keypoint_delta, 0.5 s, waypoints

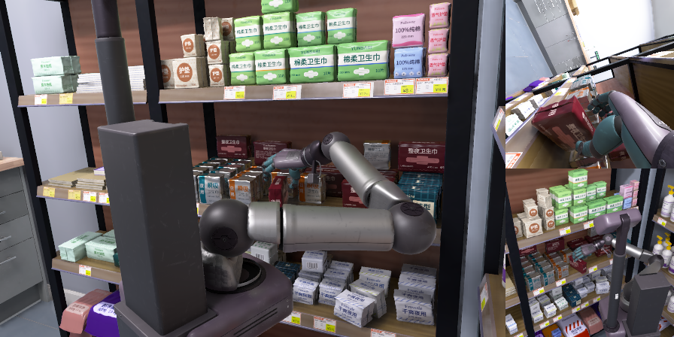R 60 350 1196, -18 77 61, -91 -37 19, 65, tips 15 7 124, 21 87 126, 4 87 125, -12 87 121, -27 88 109. Base. Camera 1330, -2 25 97, 100 7 0

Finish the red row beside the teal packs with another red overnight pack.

R501528500489496502508503498t500508500i500496500m500496500r500497500l500497500 B500499500
